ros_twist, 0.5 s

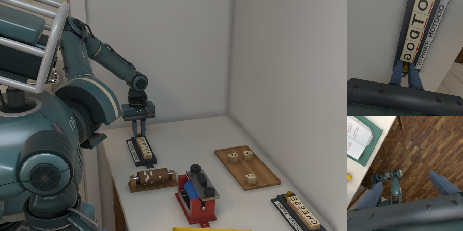R 396 -331 332, 0 0 -100, 0 -100 0, 110. L -39 629 33, 0 1 -100, -74 -68 -1, 15. Base. Camera 744 -711 830, -39 82 -42, 90 43 0

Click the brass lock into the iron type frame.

right_twist: {linear: {x: 0.000, y: 0.000, z: 0.000}, angular: {x: 0.00, y: 0.00, z: 0.00}}
right_gripper: {position: 0.110}
left_twist: {linear: {x: 0.001, y: 0.001, z: -0.003}, angular: {x: 0.00, y: 0.00, z: 0.00}}
left_gripper: {position: 0.030}
cmd_vel: {linear: {x: 0.000, y: 0.000}, angular: {z: 0.000}}
